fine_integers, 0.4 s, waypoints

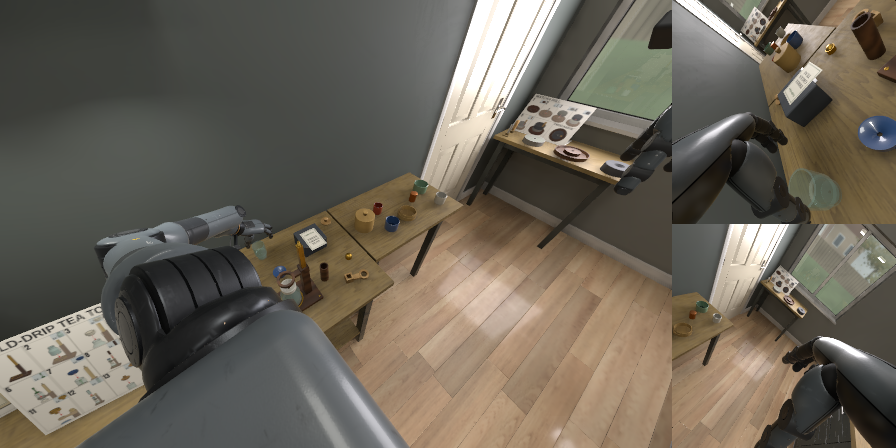R 607 4 1467, 0 0 -100, 100 0 0, 96, tips 17 -13 122, 29 106 123, 6 107 125, -18 107 121. L 242 742 912, 2 24 -97, -100 0 -2, 81, tips 17 2 124, 28 -96 125, 6 -95 124, -13 -40 67. Base. Head 50 46. Camera 102 62 1642, 45 54 -72, 77 -64 0
60666,357,146683,22214,22214,-7,9600,1684,-1270,12193,2906,10596,12350,560,10699,12461,-1797,10678,12108,24222,74217,91155,-20843,20853,2380,8091,1697,194,12394,2803,-9550,12471,560,-9543,12443,-1311,-4028,6674,0,0,0,8769,8006

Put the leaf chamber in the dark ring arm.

60659,364,146685,22215,22215,-9,9600,1682,-1267,12195,2905,10594,12350,560,10697,12462,-1797,10676,12109,23318,75695,88373,-20834,20862,2508,7315,1697,-106,12394,2803,-9050,12471,560,-9043,12443,-1313,-4028,6684,-4,0,4,8748,8008
